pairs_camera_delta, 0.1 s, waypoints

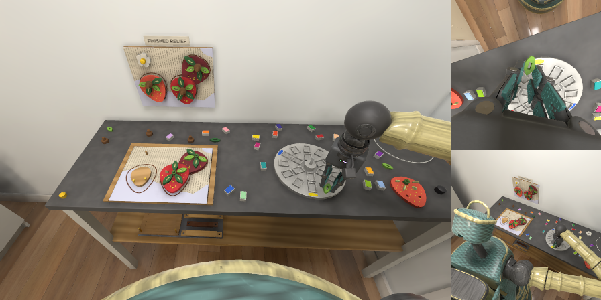R 321 94 631, 2 69 72, -81 -41 42, 18. Base. Head -8 46. Camera 611, 0 -70 -72

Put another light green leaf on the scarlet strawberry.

position x=-57 y=-6 z=+6 rotation rx=+0.0 ry=-10.1 rz=-9.7 grip=-6 | base forward=+0 left=+0 turn_left=+0.0 | head pan=-0.4 tilt=+0.0
